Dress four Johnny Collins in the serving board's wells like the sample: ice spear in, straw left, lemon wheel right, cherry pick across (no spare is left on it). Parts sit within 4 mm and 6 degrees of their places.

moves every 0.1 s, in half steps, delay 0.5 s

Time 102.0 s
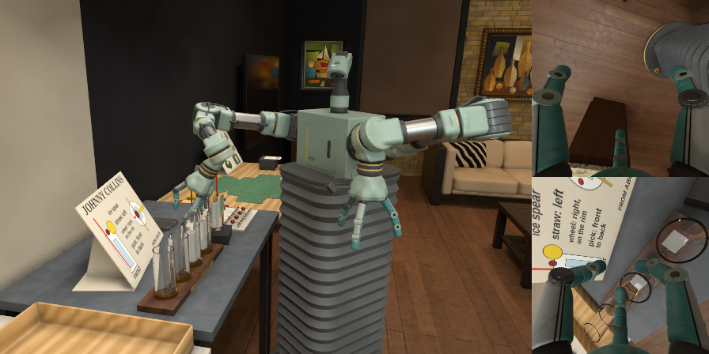C515 R434617578450586509585551487047t500468646i527516647m473516646e447548639 L564600489500600500446500584142t500582647i571459647m429459647e633531498

R407486627500484500500
R407488627500484500500
R407488629500484500500
R407486629500484500500
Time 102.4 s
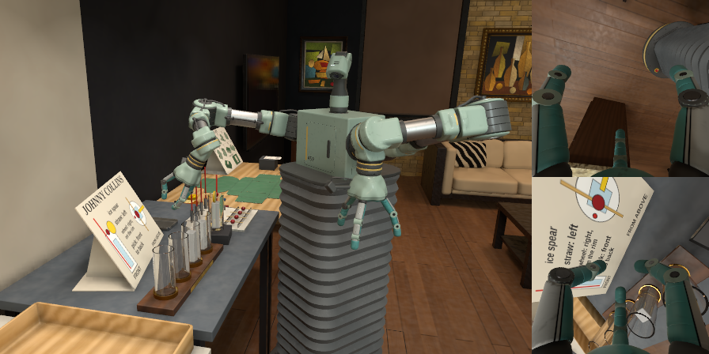C515 R420615596449586504586551493047t500468646i527516647m473516646e443548662 L563600489500600500446500584142t500582647i571459647m429459647e633531498

R407486627500484500500
R407486627500484500500
R407488627500484500500
R407498625498484500500e531514576
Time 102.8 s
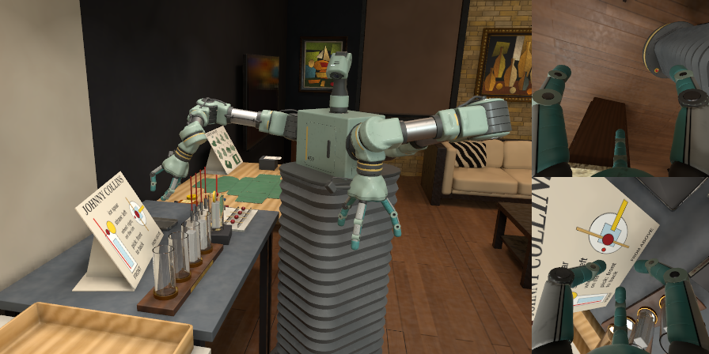C515 R407614614449586500586551501047t500468646i527516647m473516646e445549683 L564600489500600500446500584142t500582647i571459647m429459647e633531498

R410510624498484500500e528516564
R412530620500486500500e522526549
R415546616500486502500e516534536
R417562614500486502500
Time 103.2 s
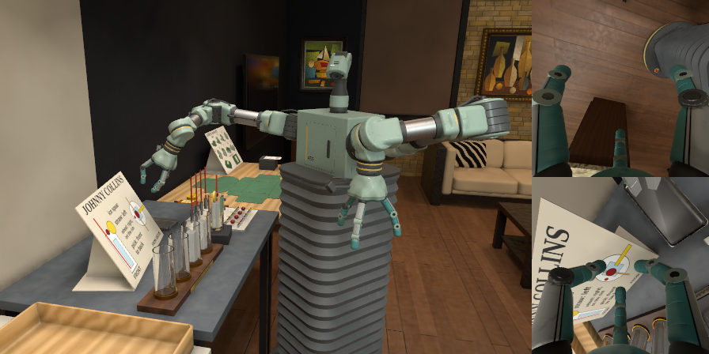C515 R393612633450587496586550508047t500468646i527516647m473516646e450552700 L563600490500600500446500584142t500582647i571459647m429459647e633531498

R419568611500486502500
R422570607500488502500
R429566600500488502500
R443554583
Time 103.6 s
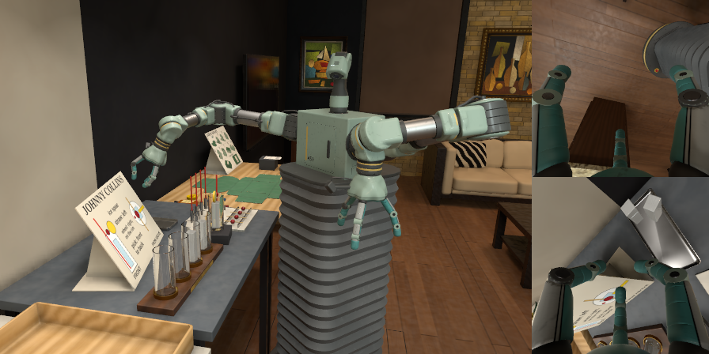C515 R379615651451587492586550515047t500468646i527516647m473516646e454555709 L564600490500600500446500584142t500582647i571459647m429459647e633531498

R458540561500492502500
R475522537
hold
hold
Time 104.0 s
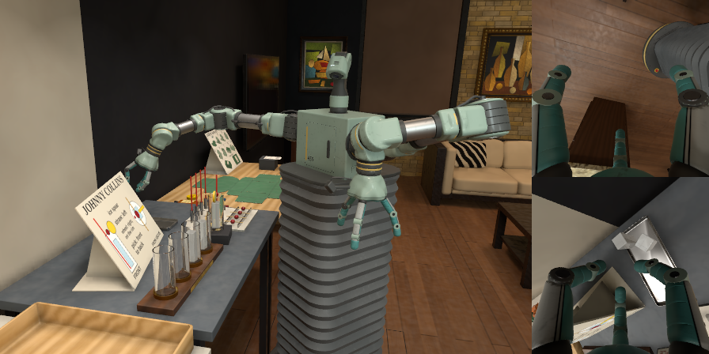C515 R367626666452587488584550520047t500468646i527516647m473516646e454561711 L563600490500600500446500584142t500582647i571459647m429459647e633531498

hold
hold
hold
hold
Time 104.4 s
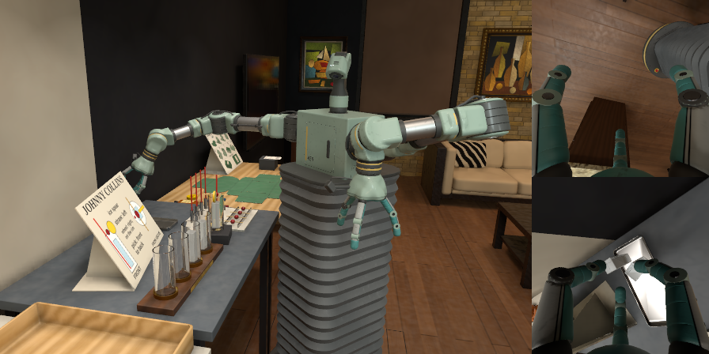C515 R361632674452587486583550523047t500468646i527516647m473516646e453564709 L563600490500600500446500584142t500582647i571459647m429459647e633531498

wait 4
R504496499
R504496497
hold
hold
hold
R504502501
R504508499
R504518499500500498500
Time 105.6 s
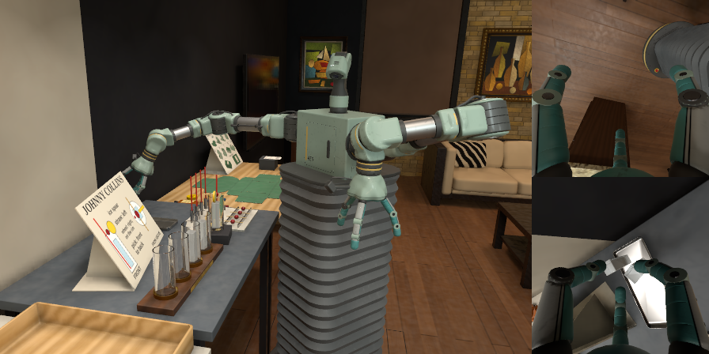C515 R361632674452586486583550523047t500468646i527516647m473516646e453565709 L563600490500600500446500584142t500582647i571459647m429459647e633531498

R504528499
R504534499
R504538499
R502530498
R502524500
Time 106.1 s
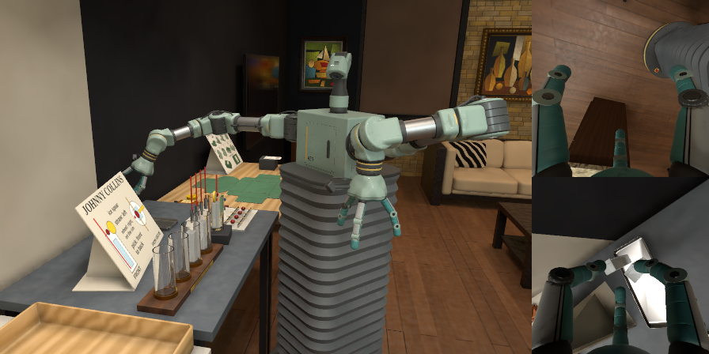C515 R362632674452586487583550523047t500468646i527516647m473516646e453565709 L563600490500600500446500584142t500582647i571459647m429459647e633531498

hold
hold
hold
hold
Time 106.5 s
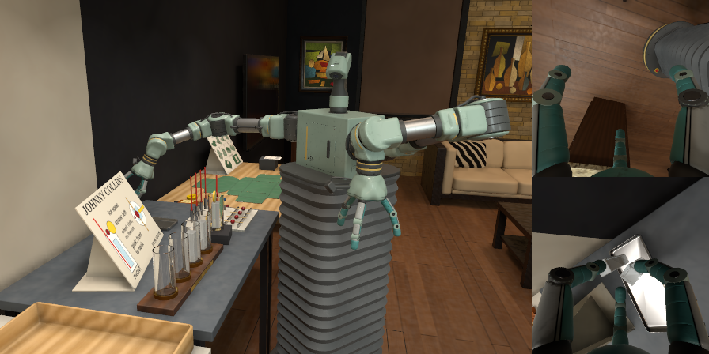C515 R362638674452587487584549523047t500468646i527516647m473516646e453567708 L563600490500600500446500584142t500582647i571459647m429459647e633531498

Ri496498501m503498501
hold
Rm503498501
Ri496498501m503498501
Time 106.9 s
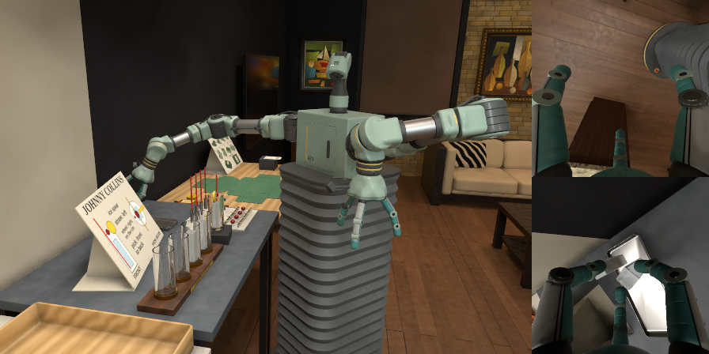C515 R362640673452587487584549523047t500468646i527516647m473516646e453568707 L563600490500600500446500584142t500582647i571459647m429459647e633531498

Ri496498501m503498501
Ri496498501m504498501
Ri495497499m504498500
Ri494497499m505497500
Ri494496498m505497499
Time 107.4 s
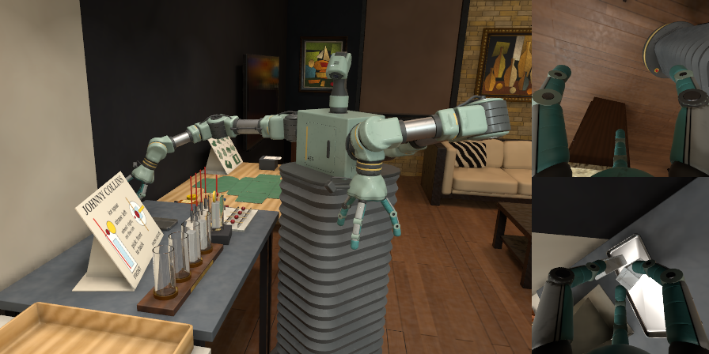C515 R362640673452587487584549523042t500468646i524514648m476514647e453568707 L563600490500600500446500584142t500582647i571459647m429459647e633531498

Rm505497499
Rm507498498
Ri495499499m507498499
Rm506499499
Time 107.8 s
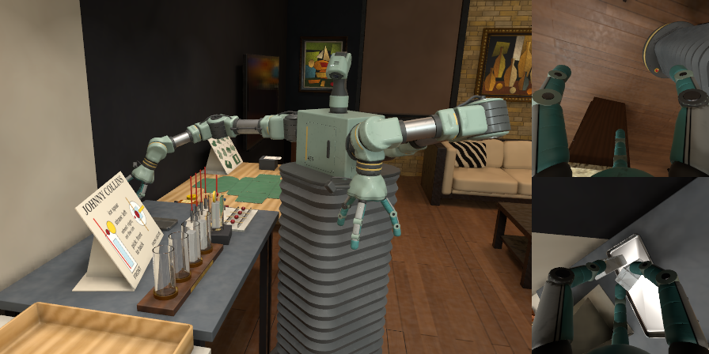C515 R362640673452587487584549523037t500468646i520512649m479512649e453568707 L563600490500600500446500584142t500582647i571459647m429459647e633531498

hold
R504494501
R504488501
R504476501
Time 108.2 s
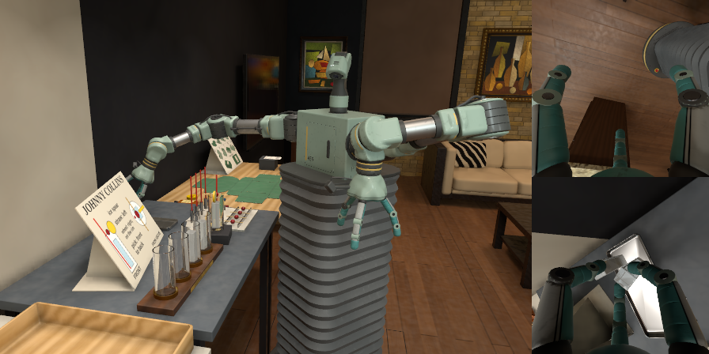C515 R362640674452587487584549523035t500468646i520509649m479510649e453568707 L563600490500600500446500584142t500582647i571459647m429459647e633531498

R504452501
R504424501
R504392499
R506370499
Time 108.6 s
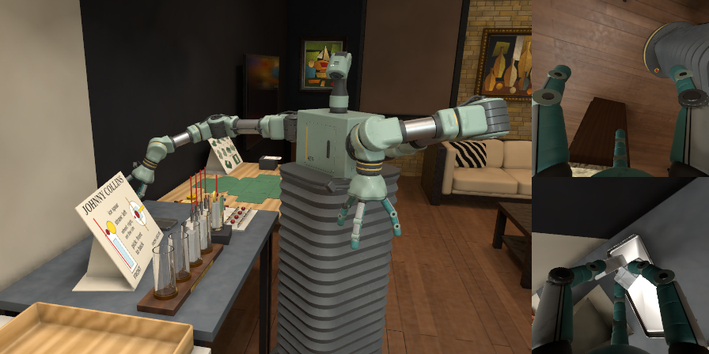C515 R362640674452587487584549523035t500468646i520510649m480510649e453568707 L563600490500600500446500584142t500582647i571459647m429459647e633531498

R517366490500498500500
R535376478500494500500e512448520
R562404457500486500500e520460531
R588432439500480500500e525468538
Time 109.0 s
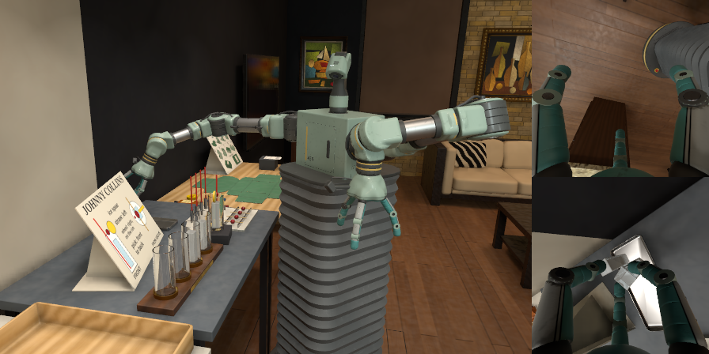C515 R362632674452587487584550523035t500468646i520510649m480510649e453565709 L563600490500600500446500584142t500582647i571459647m429459647e633531498

R607454421500474500500
R618466410500472500500
R619472402500470500500
R618474396500470500500
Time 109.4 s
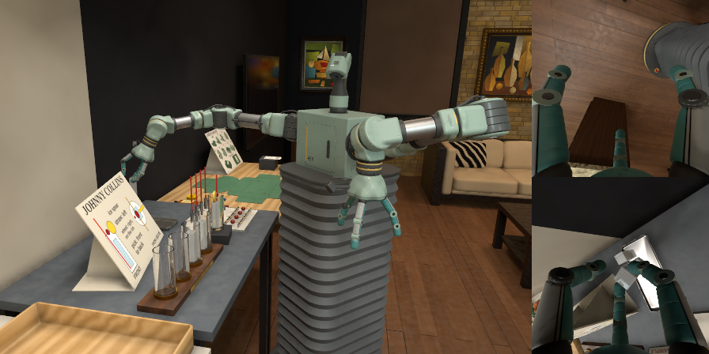C515 R365613671452587485583550525035t500468646i520509649m480510649e456557713 L563600490500600500446500584142t500582647i571459647m429459647e633531498

R615476392500468500500
R613476389500468498500
R607476385500468498500
R604476382498468498500e477478461
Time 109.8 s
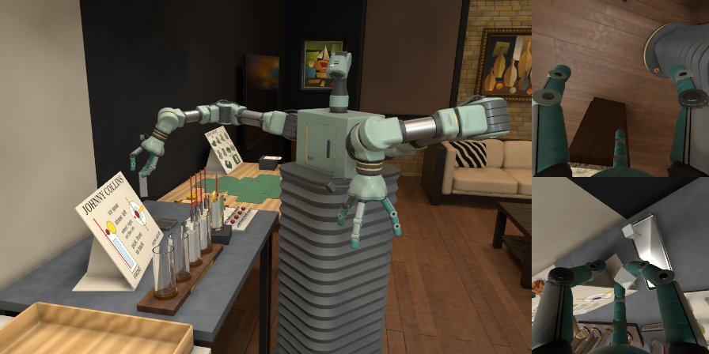C515 R381607658454587479579550536035t500468646i520510649m480510649e460555719 L563600490500600500446500584142t500582647i571459647m429459647e633531498

R598476377498468500500e470474448
R595478375498466500500e466472435
R589478370500466500500e461470423
R583476367500466500500
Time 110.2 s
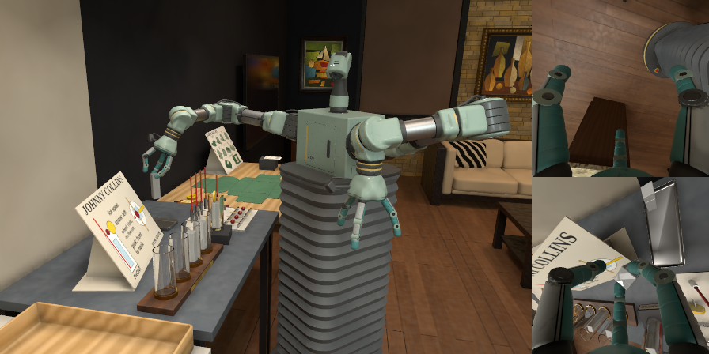C515 R398604641458587473572550549035t500468646i520510649m480510649e459553718 L563600490500600500446500584142t500582647i571459647m429459647e633531498

R578476363500468500500
R574476362500468500500
R568478359500468500500
R563478357498468500500
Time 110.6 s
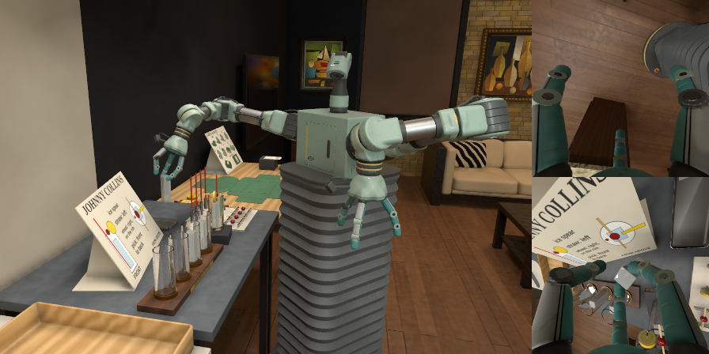C515 R412601622464587466563550560036t500468646i520510649m480510649e455549710 L563600490500600500446500584142t500582647i571459647m429459647e633531498

R557478354498468500500e474476372
R551480353498468500500
R545480351498468500500
R541482350500468500500
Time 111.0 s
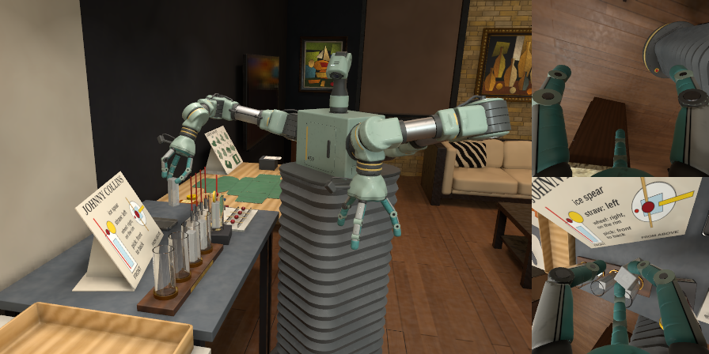C515 R423598601469587461552550570036t500468646i520510649m480510649e449545695 L563600489500600500446500584142t500582647i571459647m429459647e633531498

R535486349500468500500
R531490349498470500500
R524498356498472500500
R519504367498474500500
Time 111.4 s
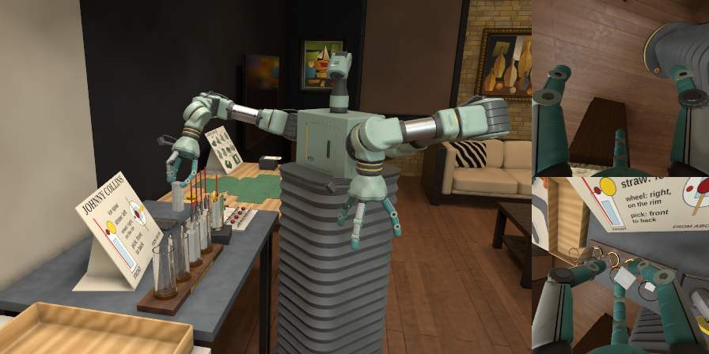C515 R431595579477587456540550577035t500468646i520510649m480510649e445542676 L563600489500600500446500584142t500582647i571459647m429459647e633531498

R513508399498480500500
R509510431498486500500
R505508464498492502500
hold
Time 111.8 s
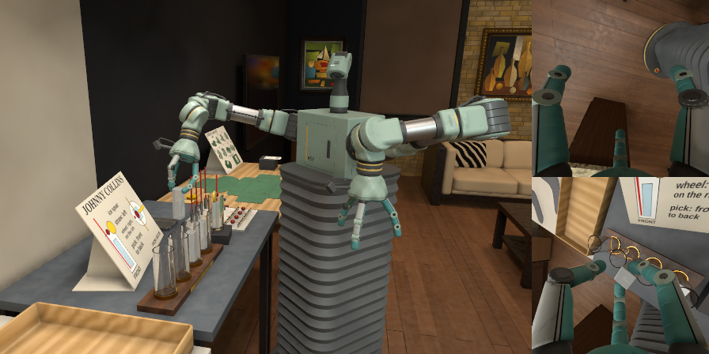C515 R436594556484587453527549583035t500468646i520510649m480510649e445542654 L564600489500600500446500584142t500582647i571459647m429459647e633531498

hold
hold
R502496502
hold
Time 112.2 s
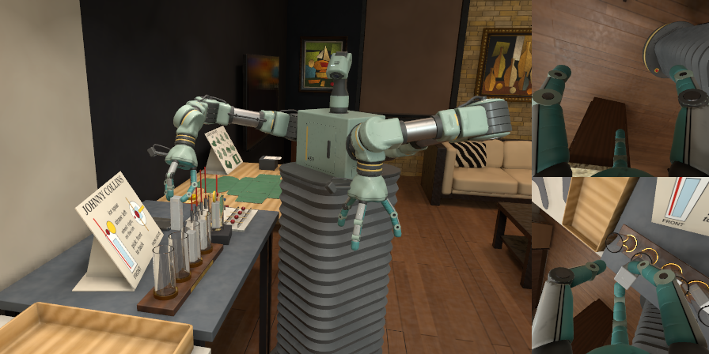C515 R437596542489587452520549585035t500468646i520510649m480510649e447544642 L564600489500600500446500584142t500582647i571459647m429459647e633531498

hold
hold
hold
hold
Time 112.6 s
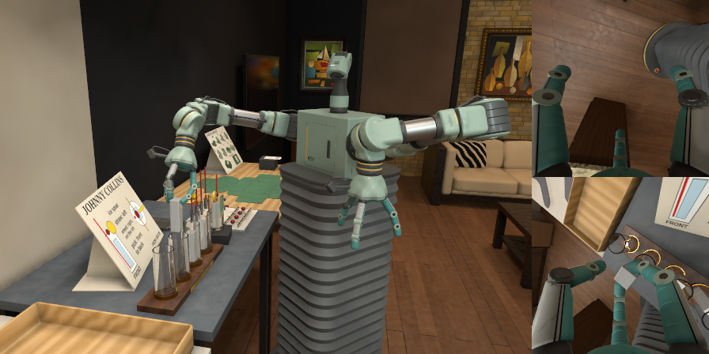C515 R437596541489587451519550585035t500468646i520510649m480510649e447545641 L564600489500600500446500584142t500582647i571459647m429459647e633531498

hold
R499498506
R499498508
hold
hold
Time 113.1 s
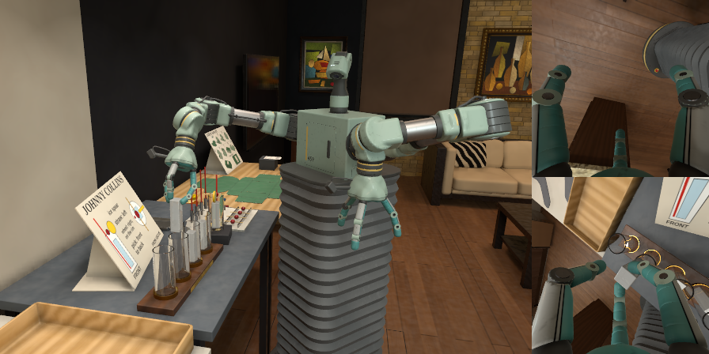C515 R437596541489587451519550584035t500468646i520510649m480510649e447544641 L564600489500600500446500584142t500582647i571459647m429459647e633531498

R501496504
hold
hold
R501502504500500498500
R501512506
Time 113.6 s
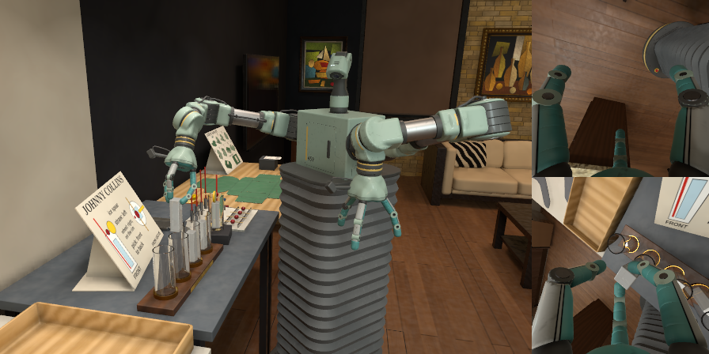C515 R437596542489586451519550584035t500468646i520510649m480510649e447545641 L564600489500600500446500584142t500582647i571459647m429459647e633531498

R501532510502500496500
R501550510
R501570510
R501584508500500498500
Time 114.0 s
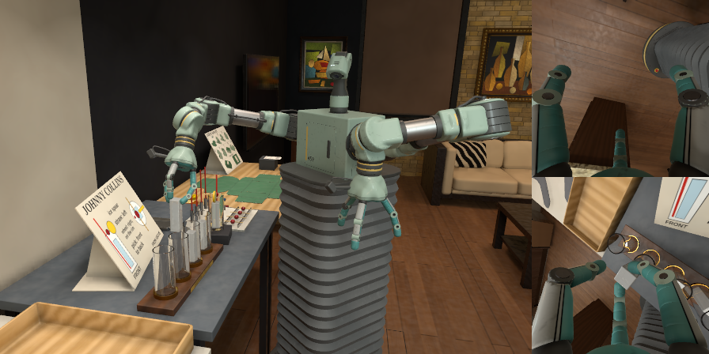C515 R437596542489587451519550584035t500468646i520510649m480510649e447544641 L564600489500600500446500584142t500582647i571459647m429459647e633531498

R501588506
R501586506
R501574504
R501560504
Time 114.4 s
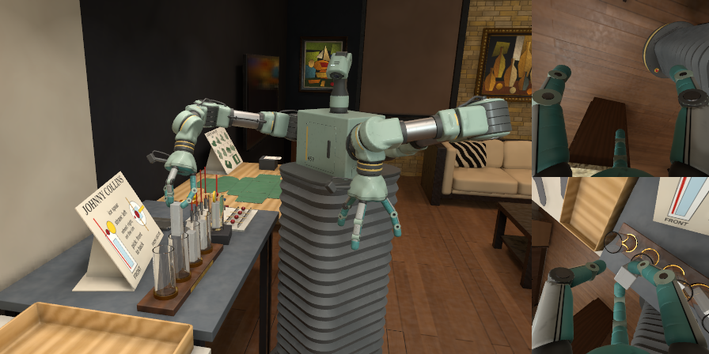C515 R437602542490587452519549585035t500468646i520510649m480510649e446548642 L564600489500600500446500584142t500582647i571459647m429459647e633531498

R501542504
R501528504
hold
hold
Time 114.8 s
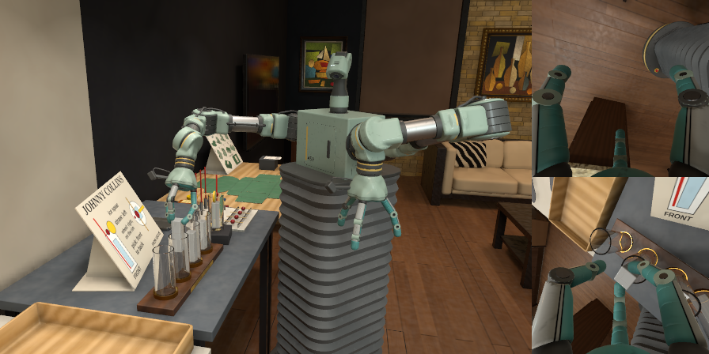C515 R437616543491587452520549585035t500468646i520510649m480510649e445556642 L563600489500600500446500584142t500582647i571459647m429459647e633531498

hold
hold
hold
Ri504502499m496502499
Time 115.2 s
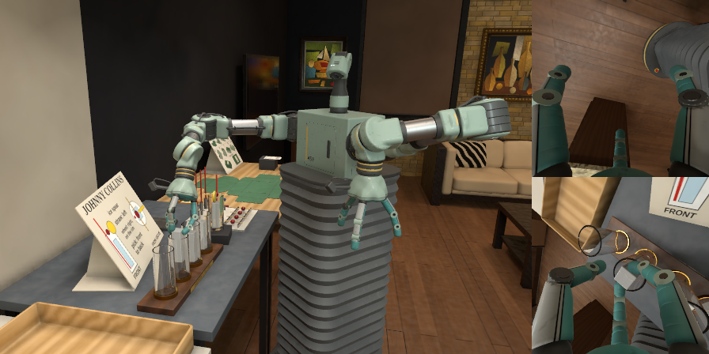C515 R437622543491587452520549585035t500468646i520510649m480510649e445560641 L564600489500600500446500584142t500582647i571459647m429459647e633531498

hold
hold
Ri504503499m496503499
Ri503503499
Ri503503499m497503499
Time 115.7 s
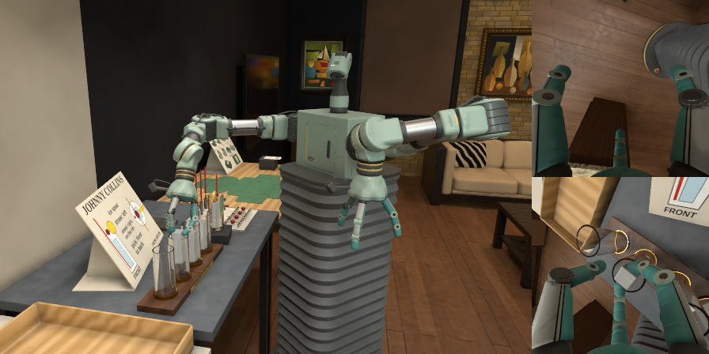C515 R437622543491587452520549585036t500468646i520510649m480510649e445560641 L564600489500600500446500584142t500582647i571459647m429459647e633531498

Ri504504499m497503499
R502498502m496503499
hold
Ri503502500
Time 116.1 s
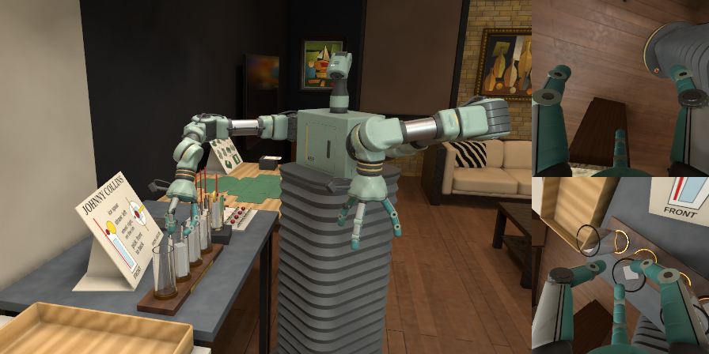C515 R437622543491587452520549585042t500468646i524512648m475513648e445560641 L564600489500600500446500584142t500582647i571459647m429459647e633531498

Ri504503501
Ri505504501
Ri505504501
Ri505505501
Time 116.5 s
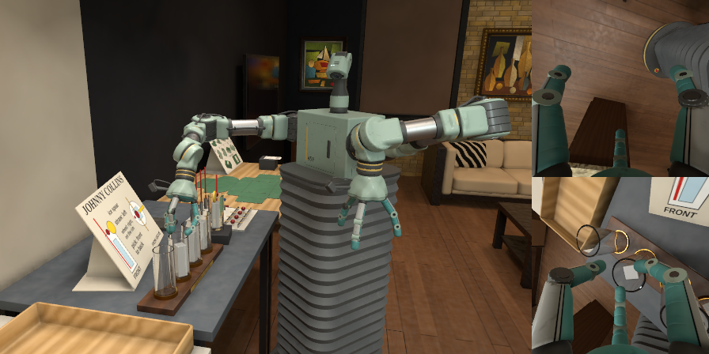C515 R437622543491587452520549585048t500468647i528516646m472516647e445560641 L564600489500600500446500584142t500582647i571459647m429459647e633531498

hold
R499498504t500495500i502502500m497502500
R499494504502502498500t500486500i510506500m488507500
R499488504506506499500t500479500i520512499m478513499
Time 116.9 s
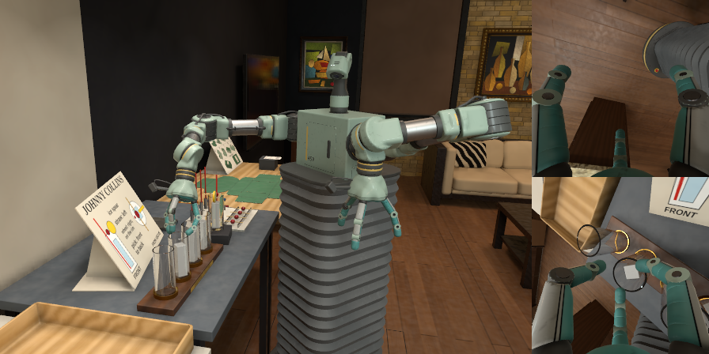C515 R437622543491587452520549585051t500468647i530517646m471517647e445560641 L564600489500600500446500584142t500582647i571459647m429459647e633531498

R502480502517516494500t500483500m482511500
R504474502529528492500i509505500m491506500
R506478501542540485500m499501500
R506484503551548482500i498499501m502499500
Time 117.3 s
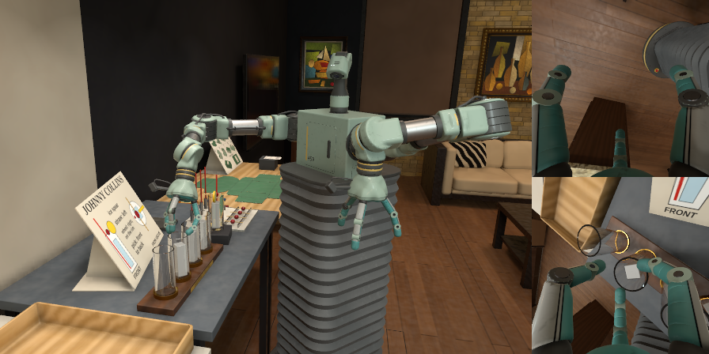C515 R437622543491587452520549585058t500463647i532519646m468518647e445560641 L564600489500600500446500584142t500582647i571459647m429459647e633531498

R506490503546546484500
R506492503536536486500
R503494504521522491500
R503494504511512495500
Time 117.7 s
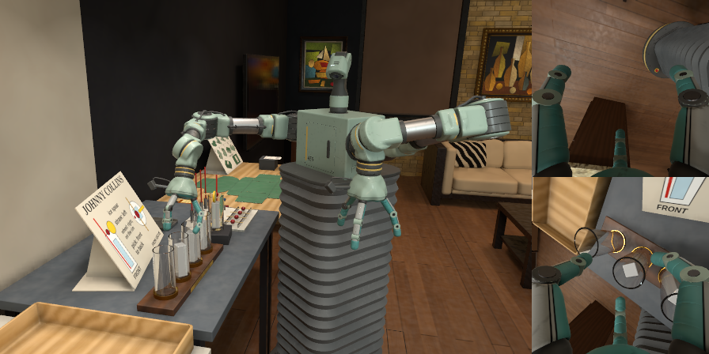C515 R437619543490593464531538587094t500447647i548528646m452528647e448555635 L563600489500600500446500584142t500582647i571459647m429459647e633531498

hold
R501496504
hold
hold
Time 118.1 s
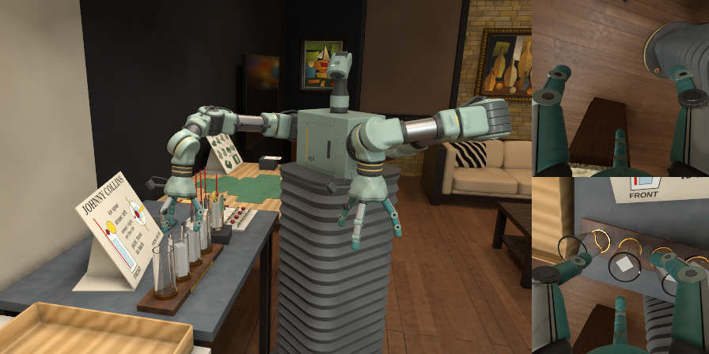C515 R438619544492599486551516584092t500446647i547527647m453527647e454551621 L564600489500600500446500584142t500582647i571459647m429459647e633531498

hold
hold
hold
R501500504
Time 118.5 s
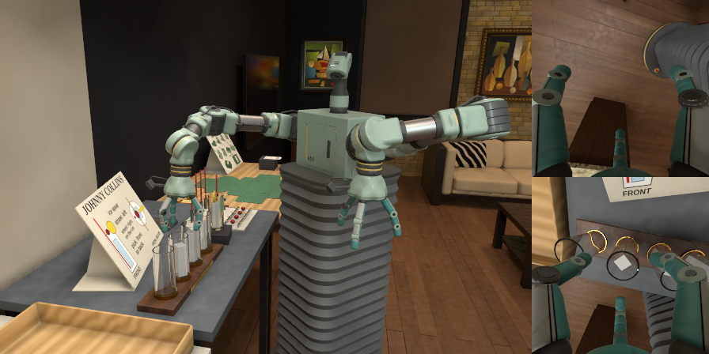C515 R438618544493599488553514583092t500446647i547527647m453527647e455550620 L564600489500600500446500584142t500582647i571459647m429459647e633531498

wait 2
R501502504t500504500i496498500m504497500
R501508504
R501520504t500504500i496498500m504497500
R501532504t500505500i496497500m504498500
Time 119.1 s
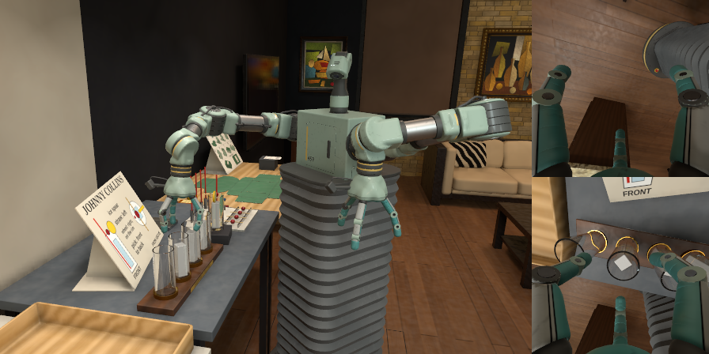C515 R438619544493599488553514583092t500446647i547527647m453527647e455550620 L564600489500600500446500584142t500582647i571459647m429459647e633531498

R501542504t500505500i496497500m504498500
R501548504t500505500i496497500m504498500
R501548504t500505500i496498500m504498500
R501544504t500505500i496498500m504497500
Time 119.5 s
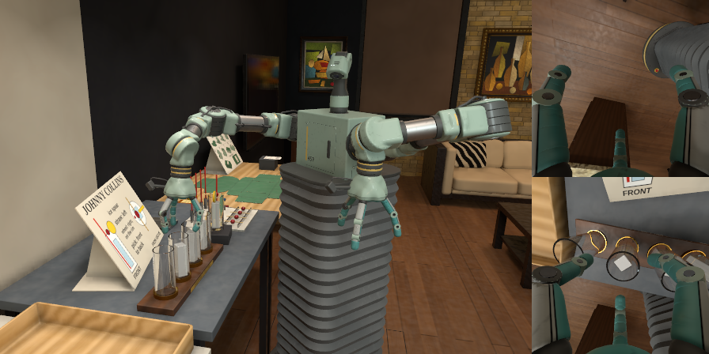C515 R438620544493599488553514583085t500450647i543525647m457525647e455551620 L564600489500600500446500584142t500582647i571459647m429459647e633531498

R501536504t500505500i495498500m504497500
R501526504t500505500i495497500m504497500
Rt500505500i495497500m505498500
Rt500505500i495497500m505498500
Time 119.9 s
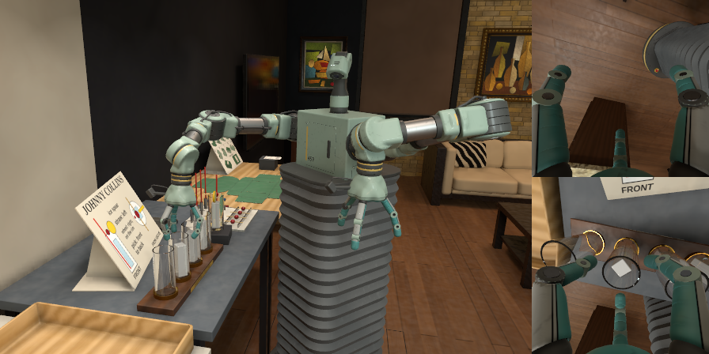C515 R438627544493599488553514584074t500456647i539522647m461523647e455555620 L564600489500600500446500584142t500582647i571459647m429459647e633531498

Rt500505500i495497500m505498500
Rt500501500i495497500m505497500
Rt500501499i498499499m501499499
Rt500506498i493496497m506496498
